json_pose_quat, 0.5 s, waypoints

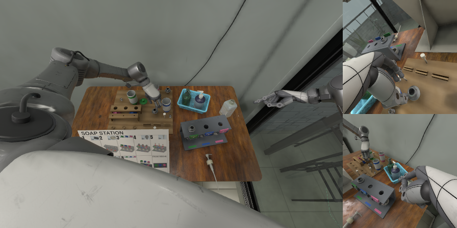R 618 -261 300, -47 33 -82, 68 73 -10, 0, tips 27 85 103, 30 114 134, 5 43 70, -11 40 63. L 558 323 126, 0 0 -100, 30 96 0, 39, tips 14 -24 134, 25 -79 135, 7 -78 135, -11 -44 71. Base. Head 22 58. Camera 121 26 846, 49 20 -85, 37 -93 0
{"right": {"position": [0.618, -0.261, 0.300], "rotation": [0.294, -0.362, -0.882, -0.065], "gripper": 0.000, "thumb": [0.027, 0.085, 0.103], "index": [0.030, 0.114, 0.134], "middle": [0.005, 0.043, 0.070], "ring": [-0.011, 0.040, 0.063]}, "left": {"position": [0.558, 0.323, 0.126], "rotation": [0.001, -0.150, -0.989, -0.001], "gripper": 0.039, "thumb": [0.014, -0.024, 0.134], "index": [0.025, -0.079, 0.135], "middle": [0.007, -0.078, 0.135], "ring": [-0.011, -0.044, 0.071]}, "base": [0.000, 0.000, 0.000], "head": [0.382, 1.014]}

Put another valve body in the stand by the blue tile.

{"right": {"position": [0.618, -0.262, 0.300], "thumb": [0.027, 0.086, 0.102], "index": [0.031, 0.118, 0.132], "middle": [0.006, 0.043, 0.070], "ring": [-0.011, 0.040, 0.064]}, "left": {"position": [0.558, 0.323, 0.067], "rotation": [0.000, -0.150, -0.989, -0.001], "gripper": 0.038, "thumb": [0.014, -0.023, 0.134], "index": [0.026, -0.079, 0.136], "middle": [0.006, -0.078, 0.135], "ring": [-0.010, -0.044, 0.072]}}
